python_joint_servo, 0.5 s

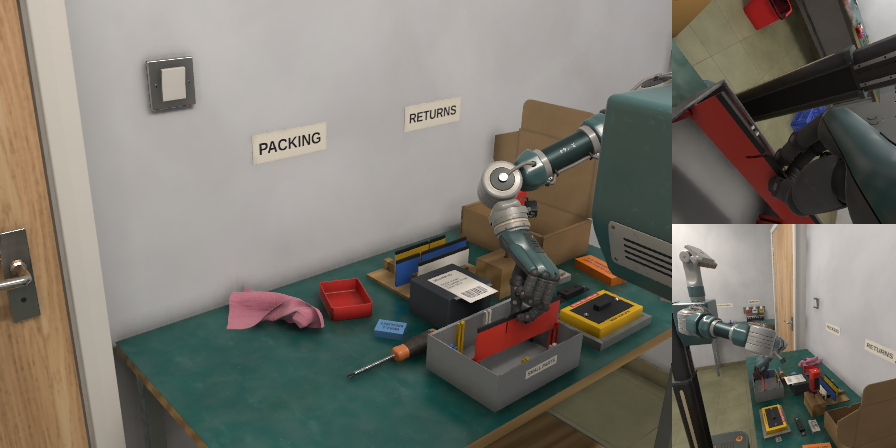R joints 82 36 -111 105 -61 76 38, 340 -48 117, -7 35 -93, -97 -23 -2, 0, tips 15 39 124, 22 53 125, 4 51 123, -10 40 66, -21 39 59. Torso joints 761. Base. Camera -396 777 721, 78 -49 -38, -53 -85 0
arm.servo_j([1.434, 0.632, -1.936, 1.828, -1.071, 1.327, 0.663])
arm.gripper.move(0.000)
arm.move_thumb(0.015, 0.039, 0.124)
arm.move_index(0.022, 0.053, 0.125)
arm.move_middle(0.004, 0.051, 0.123)
arm.move_ring(-0.010, 0.040, 0.066)
arm.move_little(-0.021, 0.039, 0.059)
torso.move(0.761)
base.move(0.000, 0.000, 0.000)

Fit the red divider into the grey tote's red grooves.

arm.servo_j([1.417, 0.601, -1.951, 1.801, -1.091, 1.321, 0.680])
arm.move_thumb(0.015, 0.052, 0.119)
arm.move_index(0.021, 0.048, 0.123)
arm.move_middle(0.004, 0.044, 0.119)
